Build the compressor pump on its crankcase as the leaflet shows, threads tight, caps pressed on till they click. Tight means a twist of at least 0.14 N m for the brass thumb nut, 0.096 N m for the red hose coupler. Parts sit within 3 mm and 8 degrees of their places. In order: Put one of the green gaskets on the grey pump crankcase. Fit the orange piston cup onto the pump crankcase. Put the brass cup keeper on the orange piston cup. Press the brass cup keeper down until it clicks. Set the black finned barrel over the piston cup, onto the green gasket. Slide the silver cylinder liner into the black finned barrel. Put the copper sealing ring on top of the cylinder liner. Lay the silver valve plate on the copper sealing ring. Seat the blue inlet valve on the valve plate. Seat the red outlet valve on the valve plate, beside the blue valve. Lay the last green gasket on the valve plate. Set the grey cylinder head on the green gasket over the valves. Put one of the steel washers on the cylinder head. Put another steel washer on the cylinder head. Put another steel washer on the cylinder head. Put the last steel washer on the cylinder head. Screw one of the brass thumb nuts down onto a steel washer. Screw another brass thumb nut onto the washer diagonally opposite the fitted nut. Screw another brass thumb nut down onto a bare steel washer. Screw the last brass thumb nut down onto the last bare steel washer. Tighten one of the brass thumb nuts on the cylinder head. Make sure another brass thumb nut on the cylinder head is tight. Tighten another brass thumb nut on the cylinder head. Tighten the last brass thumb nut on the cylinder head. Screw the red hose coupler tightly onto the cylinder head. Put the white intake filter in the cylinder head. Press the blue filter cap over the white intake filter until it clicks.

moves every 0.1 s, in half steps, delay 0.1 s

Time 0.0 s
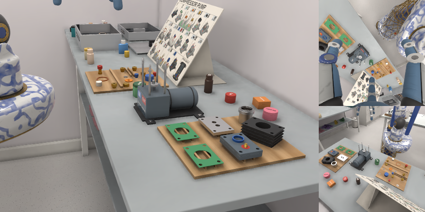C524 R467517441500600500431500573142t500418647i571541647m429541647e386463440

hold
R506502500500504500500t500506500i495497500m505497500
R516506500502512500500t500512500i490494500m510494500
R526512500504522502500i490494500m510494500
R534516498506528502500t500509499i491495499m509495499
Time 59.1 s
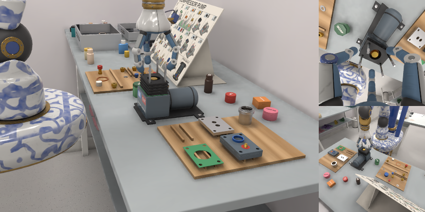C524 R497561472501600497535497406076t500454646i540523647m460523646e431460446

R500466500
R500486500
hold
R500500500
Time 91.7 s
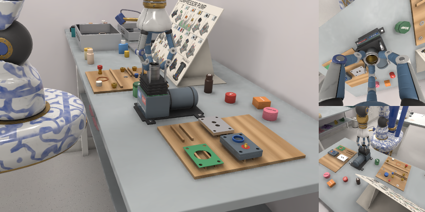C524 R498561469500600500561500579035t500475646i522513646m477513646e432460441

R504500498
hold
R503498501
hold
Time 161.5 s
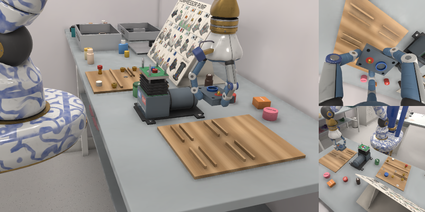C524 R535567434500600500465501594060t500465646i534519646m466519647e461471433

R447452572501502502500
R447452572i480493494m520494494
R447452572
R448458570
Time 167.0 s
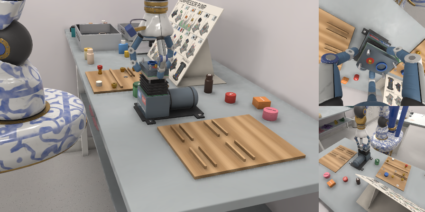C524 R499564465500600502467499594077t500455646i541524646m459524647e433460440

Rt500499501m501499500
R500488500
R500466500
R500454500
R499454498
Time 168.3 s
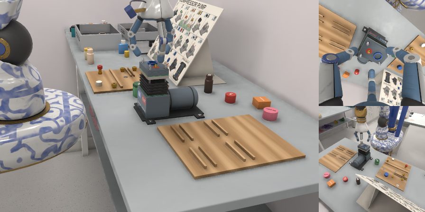C524 R498553468500600502464499593072t500456647i538522646m462522647e428459440

R487484554500480500500t500513500i490494500m510494500
R483484565500478500500t500513500i490494500m511494500
R481486570500476500500t500513500i490494500m511494500
R481492570498474501500t500506500i490494500m511494500
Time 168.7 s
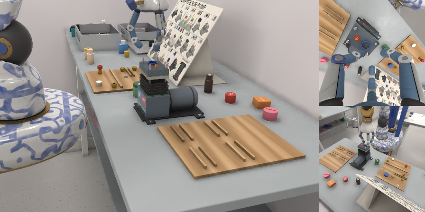C524 R495550480500600501450499587042t500473647i526515647m474515647e428459441

R485502568500472500500t500506500i496498500m505497500
R484520567500476500500i495498500m505497500
R483534565500480500500t500503499i497499499m503498499
R486546561502480499500t500507497i491495496m508495496
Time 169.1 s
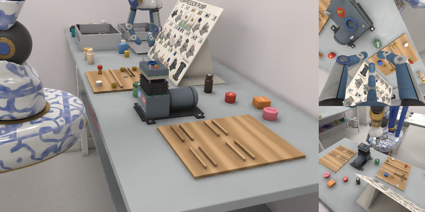C524 R491552495500600500434500576026t500480647i519511647m482510647e432460445

R487554554502482499500t500502499i499499499m501499499
R487558550500482500500t500500501i500500501m499501501
R487560548500482500500m497502502
R487560548500484500500t500498501
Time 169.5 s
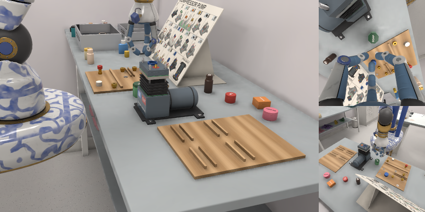C524 R488564507500600500424500565020t500482646i516510646m485509646e441463451

R488558547500484500500
R490552542502486499500
R492544535502488499500
R492532526502490499500
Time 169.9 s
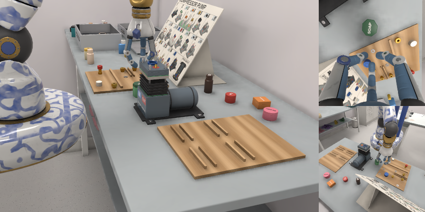C524 R486577517500600500417500556022t500481647i517510647m484509646e449468458

R495524518500492500500
R498512510
hold
hold
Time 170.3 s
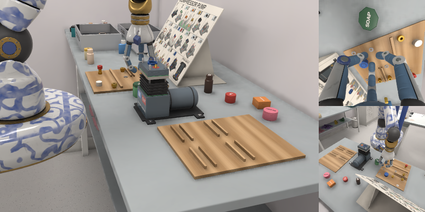C524 R484581521500600499415500552022t500481647i517510647m484509646e452471462

hold
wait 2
R504514498
R505530498
R504540498
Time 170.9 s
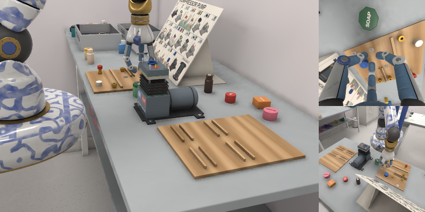C524 R485582521500600500415500552022t500481647i517510647m484509646e453472463

R500542500
R498536501
R499528498
R501516497
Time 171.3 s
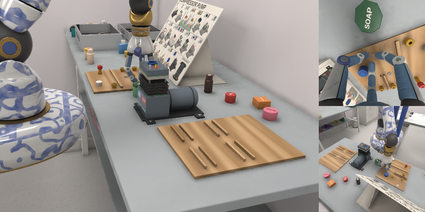C524 R485591521500600500415500552022t500481647i517510647m484509646e457475466

hold
Ri500499500
hold
Rt500503500i498498500m502499500
R500502500t500505500i496497500m504498500
hold
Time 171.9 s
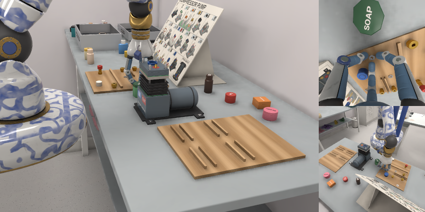C524 R485593520500600500415500552022t500482647i516510647m484509647e457476466

Rt500506500i496497500m504497500
R499502503t500506499i496497500m504497500
Rt500506499i496498500m504497500
R496502502t500507499i495497500m504498500
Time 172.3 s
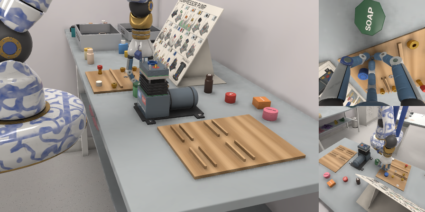C524 R486593520500600499415501552011t500486647i512507647m489506647e457475466

Ri495498500m505498500
R500500500t500505500i495498500m505498500
Rt500505500i494498500m506498500
Rt500502499i496498498m504499498
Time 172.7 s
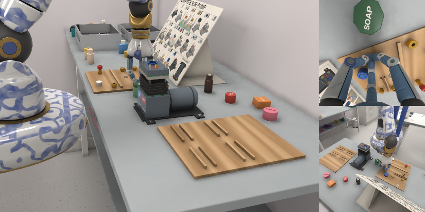C524 R485592520500600500415500552002t500492647i508504647m491504648e457475466

R500504500t500504497i493496495m508497495
R500504500t500507495i489494492m512494492
Rt500508495i487493492m513494492
R500500500
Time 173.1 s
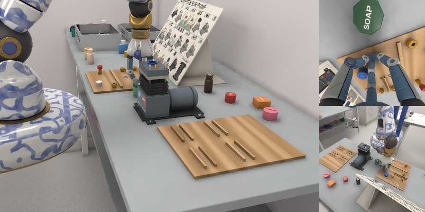C524 R485592521500600500415500552001t500493646i508504647m492503647e457475466

hold
hold
hold
R502494499
R502486499
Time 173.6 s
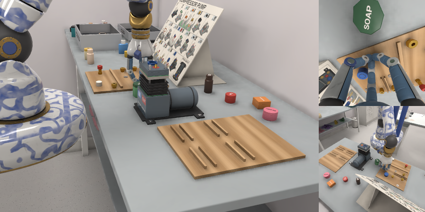C524 R485592520500600500415500552001t500493646i508504647m492503647e457475466

R499478498
R499474498
R500470500
R500468500
